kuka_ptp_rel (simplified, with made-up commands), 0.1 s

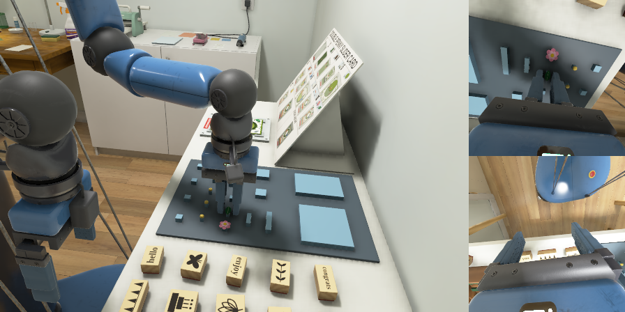R joints 0 -30 130 0 -105 0, 230 -216 869, -8 0 -100, 0 100 0, 94. L joints -34 13 82 0 -95 120, 440 -29 828, 0 0 -100, -100 7 0, 18. Torso joints 741. Base. Camera 461 -508 1226, -3 86 -52, 100 6 4

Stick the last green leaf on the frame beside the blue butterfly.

L: PTP_REL {A1 0.02, A2 0.03, A3 -0.05, A4 0.01, A5 0.02, A6 -0.02}
L: GRIP(6.9)
